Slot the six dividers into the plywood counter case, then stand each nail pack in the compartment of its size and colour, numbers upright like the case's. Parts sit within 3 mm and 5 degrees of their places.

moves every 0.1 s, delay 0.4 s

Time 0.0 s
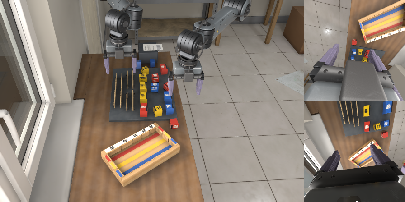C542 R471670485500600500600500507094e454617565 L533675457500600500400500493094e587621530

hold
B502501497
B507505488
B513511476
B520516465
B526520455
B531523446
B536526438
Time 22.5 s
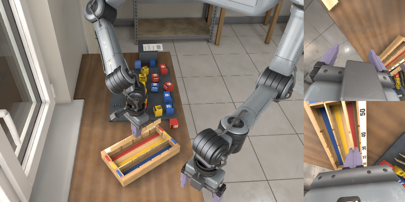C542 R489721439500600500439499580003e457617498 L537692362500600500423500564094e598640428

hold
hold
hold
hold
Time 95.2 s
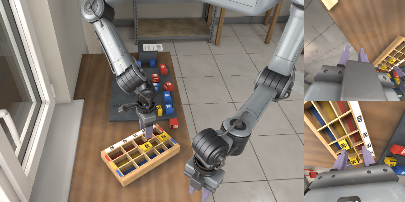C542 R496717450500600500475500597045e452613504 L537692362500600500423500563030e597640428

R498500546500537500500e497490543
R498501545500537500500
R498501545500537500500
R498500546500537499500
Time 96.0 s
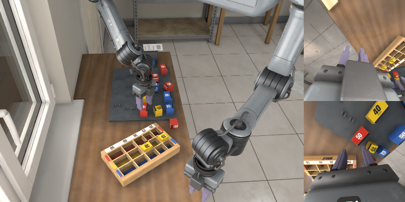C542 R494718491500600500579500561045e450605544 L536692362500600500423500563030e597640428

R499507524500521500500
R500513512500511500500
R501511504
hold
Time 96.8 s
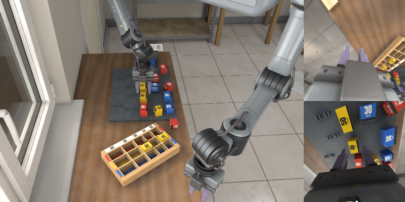C542 R493722515501600500600499496045e453598558 L537692362500600500423500563030e597640428

hold
R500504500
R499509500
R500516500e502510492
R500521500500500500497
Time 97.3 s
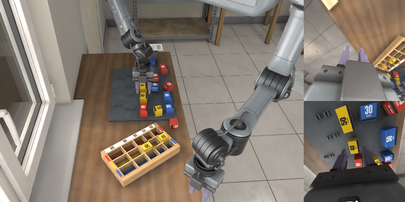C542 R493722515501600500600499496045e453598558 L536692362500600500423500563030e597640428

R500516499
R500508500
hold
hold
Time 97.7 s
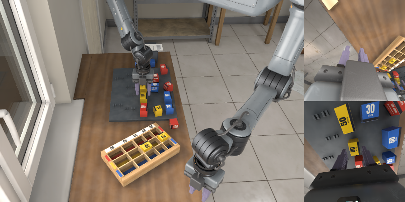C542 R493727515501600500600499496045e454602555 L536692362500600500423500563030e597640428

R501500500500500500497
hold
R500500500500500500497
hold
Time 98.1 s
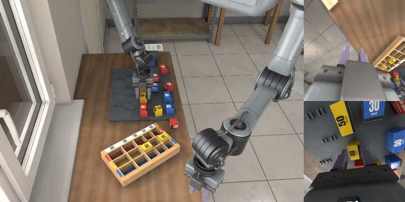C542 R493730515500600500600500496042e455603555 L536692362500600500423500563030e597640428

R500500500500500500497
R500500500
R500500500500500500497
hold
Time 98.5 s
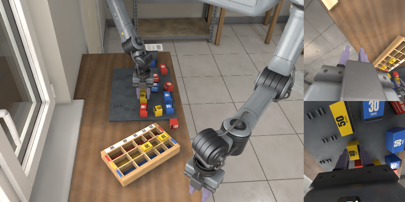C542 R493731515500600500600500496036e455604555 L536692362500600500423500563030e597640428

R500499500
R500494500
R500485500
R499471500
R499460498500499500500
R499462492500494500500
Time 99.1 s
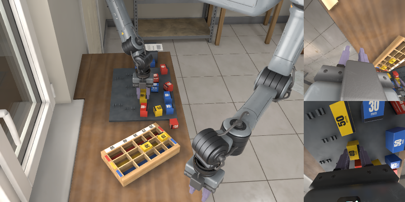C542 R493730515500600500600499496033e455603555 L537692362500600500423500563030e597640428

R498472482500487500500
R498485467500476500500
R497495456500468500500
R496499450500464500500
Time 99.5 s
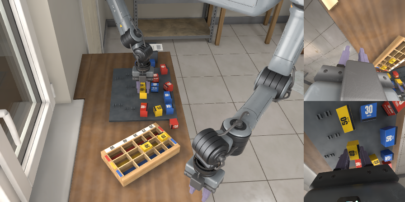C542 R493716515500600500600500498033e451594559 L536692362500600500423500563030e597640428

R496500450500463500500e495522459
R496500450500463500500
R496500450500463501500
R496500450500462500500
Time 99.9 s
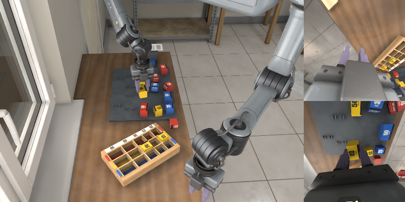C542 R492711499500600500593500537033e449600549 L537692362500600500423500563030e597640428

R496500451500463500500
R496500451500463500500
R496500450500463500500e501503449
R496499450500463500500
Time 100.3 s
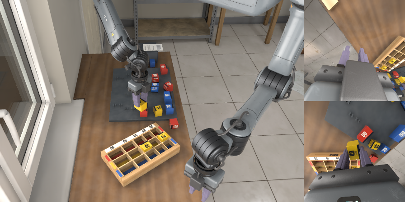C542 R490711477500600500558500582033e448608529 L536692362500600500423500563030e597640428

R496499450500463500500
R497500452500463500500
R496501454500465500500
R497507463500473500500
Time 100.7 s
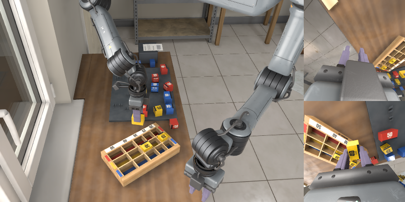C542 R488711455500600500503500600033e448609508 L537692362500600500423500563030e597640428

R498514475499482500500
R499515489499490500500
R500512497
R500506500
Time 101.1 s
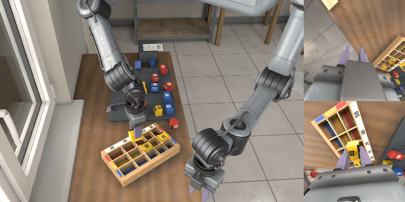C542 R486711434500600501451500587033e452608488 L536692362500600500423500563030e597640428

hold
hold
hold
R500500500
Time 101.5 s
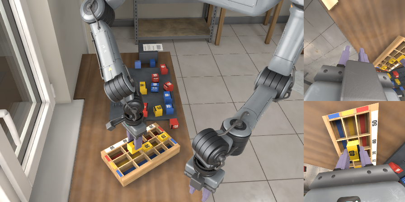C542 R486717429500600500441500580033e455609485 L536692362500600500423500563030e597640428

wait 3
R500501500
R501504500500499501500
R501511500
R501516500500500500500
R500519501
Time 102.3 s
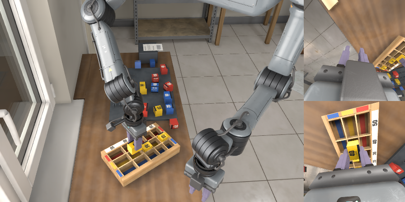C542 R486718429500600500441500581033e455610485 L536692362500600500423500563030e597640428

R499520501
R499515500
R500509500
R500504500
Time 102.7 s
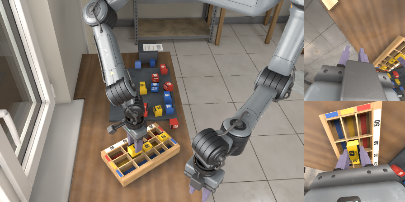C542 R486723429500600500441500580033e458612484 L537692362500600500423500563030e597640428

R500501501500500500505
hold
hold
hold
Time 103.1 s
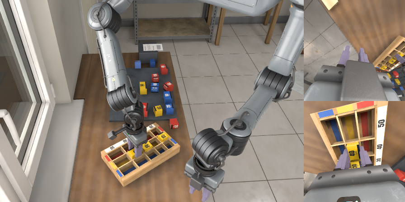C542 R486729429500600500440500580033e461614483 L536692362500600500423500563030e597640428

R500500500
hold
hold
hold
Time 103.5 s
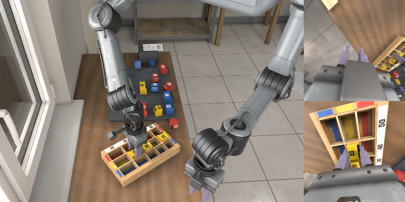C542 R486729430500600500441500580038e461614484 L536692362500600500423500563030e597640428

R500493500
R500485500
R500476502500501500500
R500472507500504500507
R500481522500513500500
R502493538501522500500e486500534
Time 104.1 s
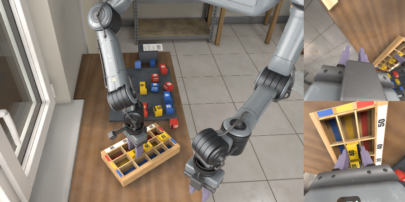C542 R486727430500600500440500580038e459613484 L537692362500600500423500563030e597640428

R504499554501530499500e487502546
R504500561500535499500e488502557
R503501565500537500500e491499561
R504501565500537500500
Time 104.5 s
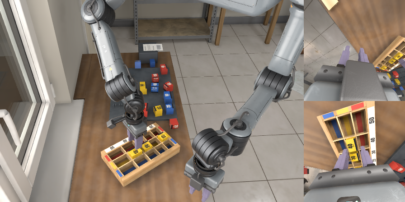C542 R486718436500600500452500588045e452611494 L536692362500600500423500563030e597640428

R504500564500537500500
R504501565500538500500
R504501564500538500500
R504500565500537499500
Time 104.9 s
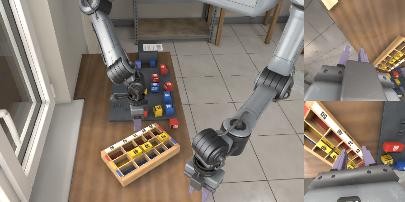C542 R488717463500600500504500600045e448610520 L536692362500600500423500563030e597640428

R504500564500537499500
R503500565500537500500
R504500564500537500500
R504500562500536500500
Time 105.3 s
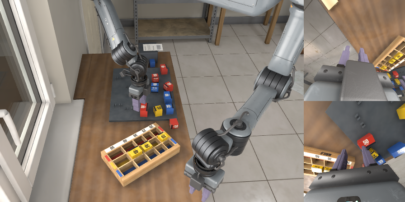C542 R490718492500600500558500581045e449602545 L536692362500600500423500563030e597640428

R503502552500531500500
R502504541500524500500
R501509523500514500500
R500512510500505500500e501506497
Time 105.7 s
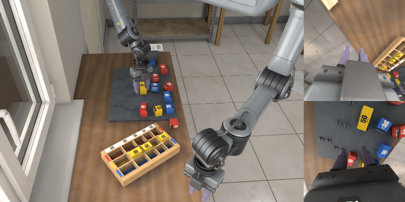C542 R491718521501600500593499536045e451591562 L536692362500600500423500563030e597640428

R501508501
R500502499500500500500
R500500500
hold
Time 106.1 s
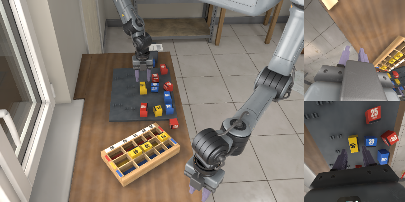C542 R492720536501600500600499506045e453589565 L536692362500600500423500563030e597640428

hold
R499504500
R499510500500500501500
R500517500
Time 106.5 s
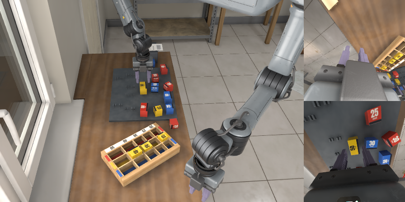C542 R492722536501600500600499506045e453590564 L536692362500600500423500563030e597640428

R501521500500500500497
R500515500
R500507500
R500503501500500500497
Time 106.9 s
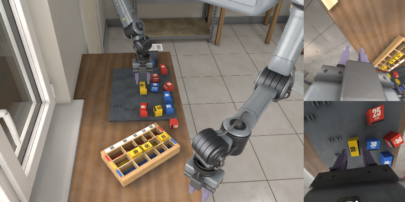C542 R492726536500600500600500506045e454593563 L536692362500600500423500563030e597640428

hold
R500500500500500500497
hold
R500500500500500500497
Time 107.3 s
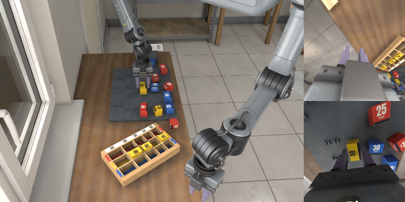C542 R492730536500600500600500506039e455597562 L536692362500600500423500563030e597640428

hold
R500500500500500500497
hold
hold
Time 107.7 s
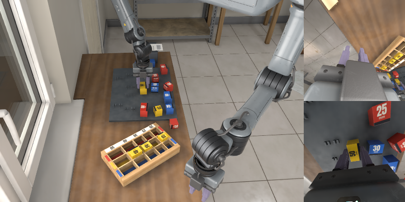C542 R492730536500600500600500506034e455597562 L536692362500600500423500563030e597640428

R500494500
R500485500
R499471501
R499460498500499500500
R498462489500494500500
R496472476500487500500
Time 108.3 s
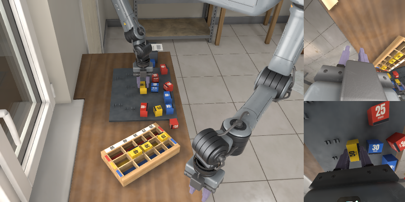C542 R492727536500600500600500506033e454594563 L537692362500600500423500563030e597640428

R494485458500479500500
R492495444500471500500
R490500437500467500500
R489500435500466500500e492528464
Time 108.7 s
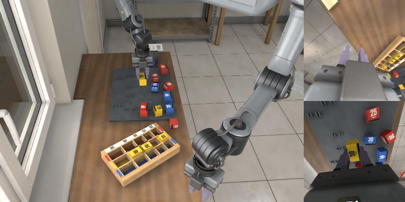C542 R491712531500600500599500516033e451584565 L536692362500600500423500563030e597640428

R489500435500466500500e492528457
R490500435500466500500e494527453
R490500436500466500500
R490500436500466500500
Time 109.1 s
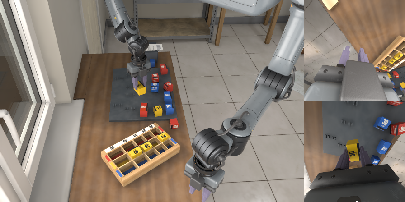C542 R487711505500600500580500560033e448593554 L537692362500600500423500563030e597640428

R490499436500466500500
R490499436500466500500
R490500436500466500500
R490500436500466500500
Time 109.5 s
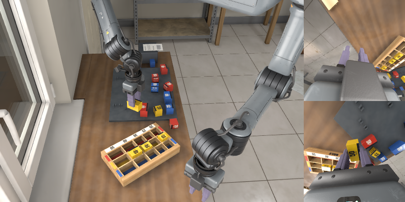C542 R483711476500600500539500592033e446604532 L537692362500600500423500563030e597640428

R490499436500466501500
R490500437500467501500e510494440
R492503445500471500500
R493507455500476500500
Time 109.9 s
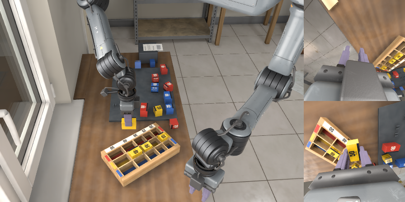C542 R478711447501600500487500599033e447608507 L536692362500600500423500563030e597640428

R496514474500485500500
R498517489499494500500
R499512498
hold
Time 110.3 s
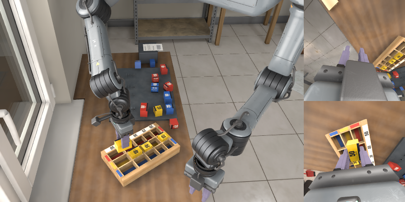C542 R474713423500600501445499584033e453606483 L536692362500600500423500563030e597640428

hold
R500500500
hold
hold
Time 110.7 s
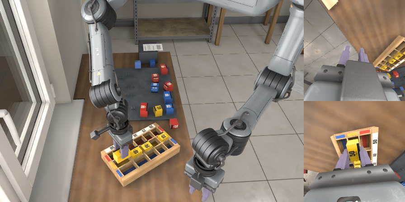C542 R474718420500600500441500581033e457607480 L536692362500600500423500563030e597640428

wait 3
R500501500500499500500
R500504500
R500510500
R501516500
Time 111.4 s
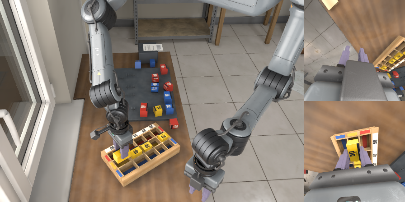C542 R474718420500600500441500581033e457608480 L536692362500600500423500563030e597640428

R500518500
R500518499
R500514500
R501509500
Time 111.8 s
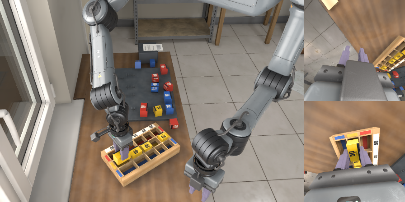C542 R474722420500600500440500580033e459609479 L536692362500600500423500563030e597640428

hold
R499501500500500500505
hold
hold
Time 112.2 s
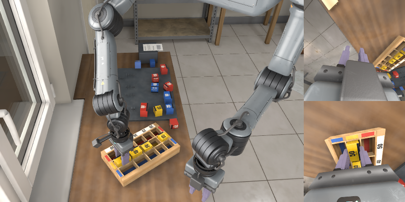C542 R474729420500600500440500580033e463612477 L537692362500600500423500563030e597640428

hold
R500500500
hold
hold
